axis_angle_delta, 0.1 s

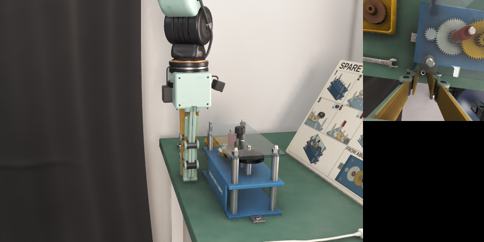R 708 -518 24, 0 0 -100, -100 1 0, 24. Base. Camera -143 -348 370, 95 -17 -25, -18 -98 0

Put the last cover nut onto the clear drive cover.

position: 0.0 0.0 0.0; gripper: 1.4
base: 0.0 0.0 0.0
